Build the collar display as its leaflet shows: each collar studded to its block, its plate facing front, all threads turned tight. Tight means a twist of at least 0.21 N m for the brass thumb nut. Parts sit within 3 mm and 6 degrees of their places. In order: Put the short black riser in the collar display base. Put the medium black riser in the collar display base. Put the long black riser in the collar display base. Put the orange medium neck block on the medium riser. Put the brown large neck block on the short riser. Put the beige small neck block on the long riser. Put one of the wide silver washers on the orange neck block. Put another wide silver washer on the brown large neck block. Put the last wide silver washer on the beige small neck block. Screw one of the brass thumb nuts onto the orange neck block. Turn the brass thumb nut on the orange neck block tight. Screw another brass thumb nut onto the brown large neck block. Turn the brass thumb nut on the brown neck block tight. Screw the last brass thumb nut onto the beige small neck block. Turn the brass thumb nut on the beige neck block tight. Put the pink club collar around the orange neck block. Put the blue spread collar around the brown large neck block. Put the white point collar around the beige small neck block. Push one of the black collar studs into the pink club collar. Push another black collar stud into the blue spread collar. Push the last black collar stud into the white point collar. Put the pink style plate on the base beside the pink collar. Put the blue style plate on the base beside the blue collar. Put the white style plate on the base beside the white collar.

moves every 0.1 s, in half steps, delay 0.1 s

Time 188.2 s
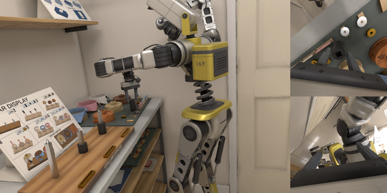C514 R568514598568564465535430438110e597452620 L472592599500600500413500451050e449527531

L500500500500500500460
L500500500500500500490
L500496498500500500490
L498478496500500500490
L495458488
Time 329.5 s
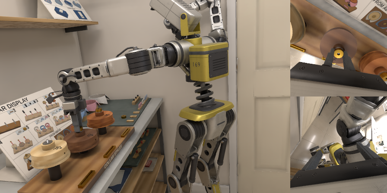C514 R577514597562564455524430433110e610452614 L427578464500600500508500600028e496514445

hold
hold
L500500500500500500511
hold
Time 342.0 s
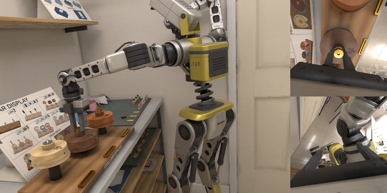C514 R577514597561564455524430433110e610452614 L427579464500600500591500458028e495510446

L500500500500608500500
L500500500500608500500
L500500500500608500500
L500500500500608500500e504510498
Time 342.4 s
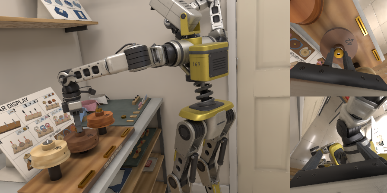C514 R577514597562564455524430433110e610452614 L427579464500600500532500405028e495511446

L500500500500608500500
L500500500500608500500
L500500500500610500500
L500500500500612500500e500504500
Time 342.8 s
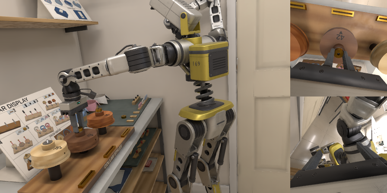C514 R577514597561564455524430433110e610451614 L427579464500600500454500411028e496512445

L500500500500612500500
L500500500500612500500
L500500500500610500500e500506500
L500500498500610500500
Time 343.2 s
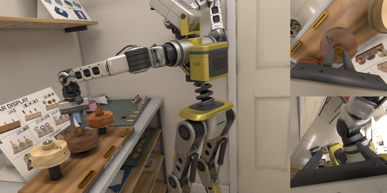C514 R577514597562564455524430433110e610452614 L427579464500600500404500474028e496513445

L500500500500604500500
L500500500500566500500
hold
hold
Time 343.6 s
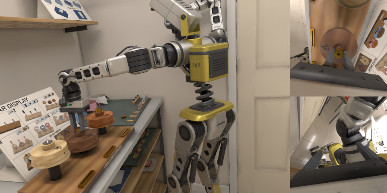C514 R577514597561564455524430433110e611453614 L427579464500600500405500532027e496513445

hold
L500500500500502500516
hold
L500500500500500500500
hold
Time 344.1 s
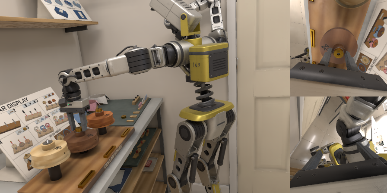C514 R577514597561564455524430433110e611453614 L427579464500600500406500533042e496513445

L500500500500474500500
L500500500500430500500e498502500
L500488500500426500500
L500468500500462500500
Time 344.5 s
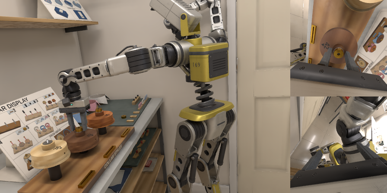C514 R577514597561564455524430433110e610452614 L427579464500600500400500508042e496513445

L505456516500482500500
L511456545500480500500
L514464569500472500495
L515478579500466498500e486498503
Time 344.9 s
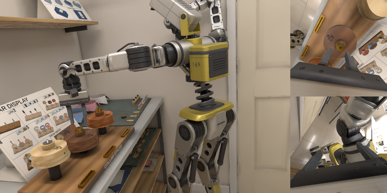C514 R577514597562564455524430433110e610452614 L428570469500600500401500484042e497511446

L517486581500464498500
L517488583500464500500
L519490583500464500500
L517492583502464500500
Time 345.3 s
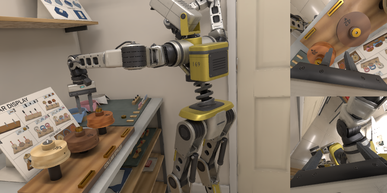C514 R577514597562564455524430433110e610452614 L432566486500600499409500459037e492510447

L517494583502464500500
L517496581502464500500
L517500581500462500500e449508523
L517504583500462500500
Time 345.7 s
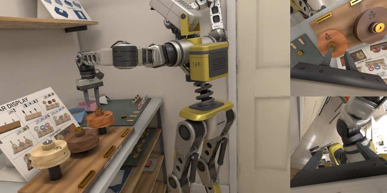C514 R577514597562564455524430433110e610452614 L436565505500600500423500436037e484509450

L517510583502464500500
L517516581502464500500
L519524581500464498500
L519534583500464500500
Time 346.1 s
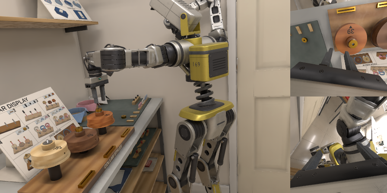C514 R577514597562564455524430433110e610452614 L440567523500600500444500417037e471511458

L521540581502464500500
L527542579502462500500
L532544576500462500500
L534544576500464500500
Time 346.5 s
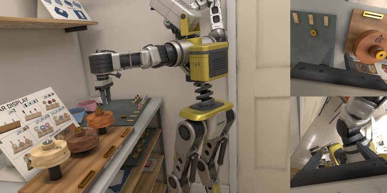C514 R577514597561565455524430433110e610452614 L445575541500600500469500405037e458515470

L536542576502464500500
L538542574502464500500
L538544572500464500500e464530578
L538546570500464500500e471530580
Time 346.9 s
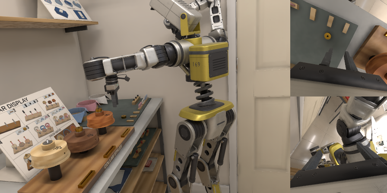C514 R577514597561565455524430433110e610452614 L454585557500600500496500400037e448523486

L529544554502474502500e484532561
L515544525502486500500e496526530
L504534506e501514510
L500516500500500500500e500506502
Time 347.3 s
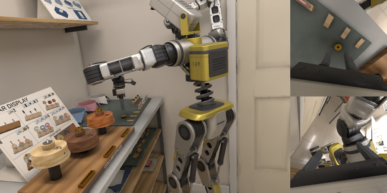C514 R577514597561565455524430433110e610452614 L460595568500600500516500401037e444529499

Le500500500
hold
hold
L496520500
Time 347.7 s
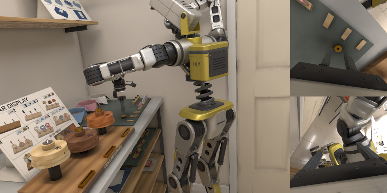C514 R577514597561565455524430433110e610451614 L460597568500600500516500401037e444530499

L494540502
L496546502
L500540502
L500524500
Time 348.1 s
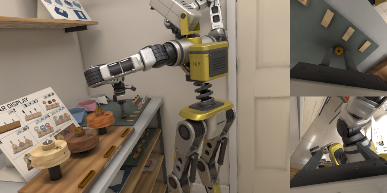C514 R577514597562564455524430433110e610451614 L459604569500600500515500401037e444532500

hold
hold
L500500500500500500463
hold
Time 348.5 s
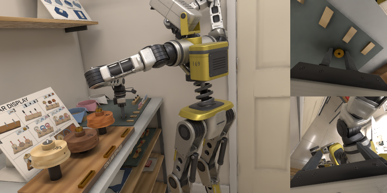C514 R577514597561564455524430433110e610451614 L459607569500600500515500401037e444533501

L500500500
hold
L500496500
L500478498
L495458490500496500500
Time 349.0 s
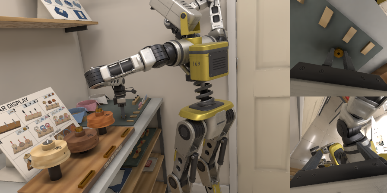C514 R577514597561564455524430433110e610451614 L459607569500600500515500401028e444533501

L482444465500488500500
L468436440500478500500
L462436426500474500500
L459438422500474500500
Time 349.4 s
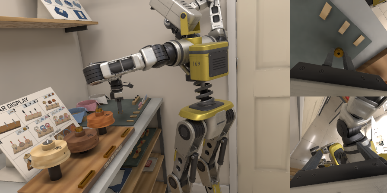C514 R577514597562564454524430433110e610451614 L455595562500600500525500403028e446526491

L461438422500474500500
L461438420500472500500
L465440420498472500500e552470431
L469442418498474498500e558476435
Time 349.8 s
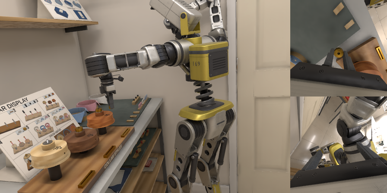C514 R577514597561564454524430433110e610451614 L446581544500600501544501410028e455516473

L473444413500474498500e565476438
L475446409500472500500e569478442
L477454407498470500500e567482450
L476466403498468500500e568486456
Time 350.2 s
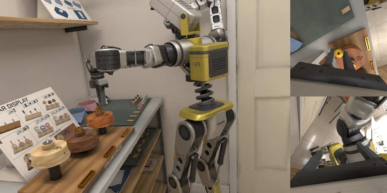C514 R577514597561564455524430433110e610452614 L440569525500600501562501421028e469511459

L476478399498468500500
L476486397500468500500
L476492395500468500500
L476492397498468500500
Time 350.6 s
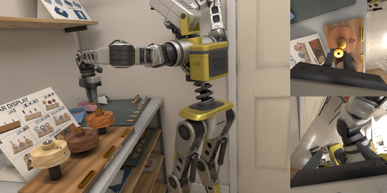C514 R577514597561564455524430433110e610452614 L434563503500600501579500439028e484507450

L476492397498466500500e539500486
L476492395500466500500
L476494395500468500500
L476494397498468500500
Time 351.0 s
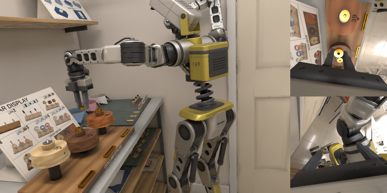C514 R577514597562564454524430433110e610452614 L429561480500600501592500461028e493507447

L476492397498468500500
L476492395498468500500
L474494395498466500500
L474494397498466500500
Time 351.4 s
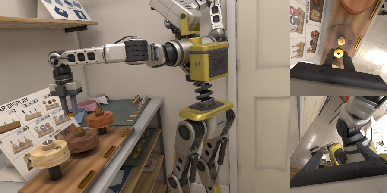C514 R577514597561564455524430433110e610452614 L423560457501600501599500484028e495506447

L474492397498468502500
L474492397498468502500
L476496403498470500500
L477500411498472500500
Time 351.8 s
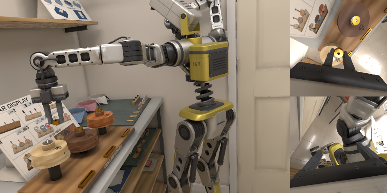C514 R577514597561564455524430433110e610452614 L418558434500600501600500510028e488506449

L485514441498482500500
L493532476498492500500
L496526494
L498510500
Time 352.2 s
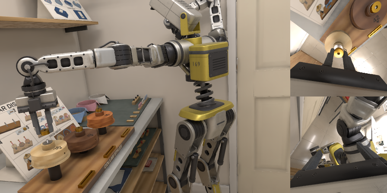C514 R577514597561564455524430433110e610452614 L415562421500600500597500524028e479509453

hold
hold
L500508500
L502518500
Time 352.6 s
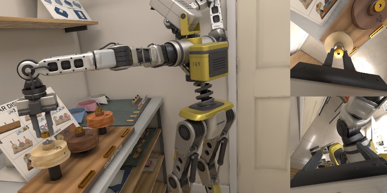C514 R577514597561564455524430433110e610452614 L414563421500600500597500524028e479510452

L502522500
L500518500
L500510500
hold
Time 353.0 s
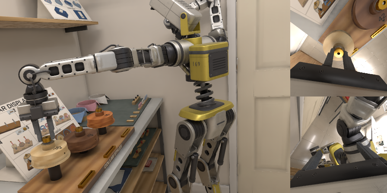C514 R577514597561564455524430433110e610452614 L415567421500600500597500524028e480511452

hold
L498504500500544500500
L498504500500588500500
L498504500500604500500
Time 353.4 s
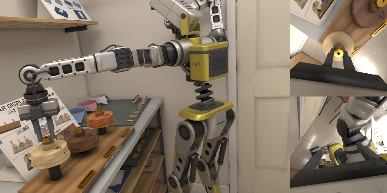C514 R577514597561564455524430433110e610452614 L415567421500600500599500512028e480512452

L500504500500606500500
L500504500500606500500
L500504500500606500500
L500504500500606500500
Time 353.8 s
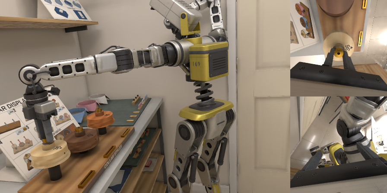C514 R577514597561564455524430433110e610452614 L415567421500600500578500438028e480513452

L500506500500606500500
L500506500500606500500
L500506500500606500500
L500506500500606500500
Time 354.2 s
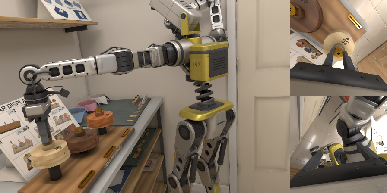C514 R577514597561564455524430433110e610452614 L415567421500600500511500401028e480513452

L500506498500606500500
L500506498500606500500
L500506498500606500500
L500506498500606500500
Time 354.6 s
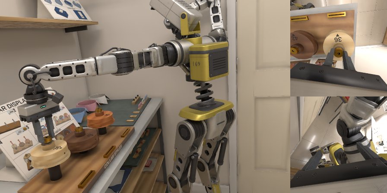C514 R578514597561564454524430433110e610452614 L415567421499600500437500423028e480514452

L500506498500606500500
L500506498500606500500
L500506498500606500500
L500506498500606500500
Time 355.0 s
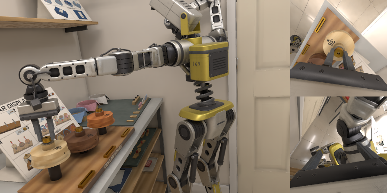C514 R578514597561564454524430433110e610452614 L415567421500600501400500491028e480515452

L500506498500606502500
L498506498500606502500e504496500
L498506498500598500500
L498506498498562500500
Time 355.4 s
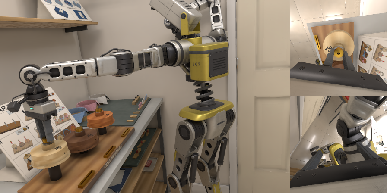C514 R578514597561564455524430433110e610452614 L415567421500600501424499565028e480515452

hold
L498504498500504500500
hold
hold
